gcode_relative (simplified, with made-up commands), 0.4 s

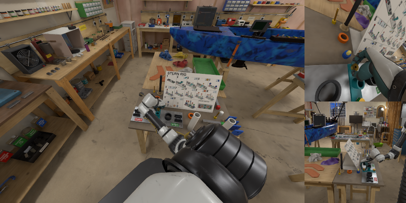R 415 -433 899, 1 0 -100, 12 -99 0, 17, tips 10 30 123, 24 59 125, 6 66 125, -10 41 59, -21 40 53. Base. Head -41 47. Camera 53 -56 1546, 51 -45 -73, -66 -75 0

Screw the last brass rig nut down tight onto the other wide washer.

G91 G1 X0.3 Y-0.6 Z-0.2 A-0.2 B0.1 C-4.0 S0.0
M100 (thumb) 1.3 2.1 -1.3
M100 (index) -0.2 -2.3 -0.2
M100 (middle) -0.6 -3.5 -1.6
M100 (ring) 0.0 0.0 -1.0
M100 (little) -0.4 1.2 -0.8
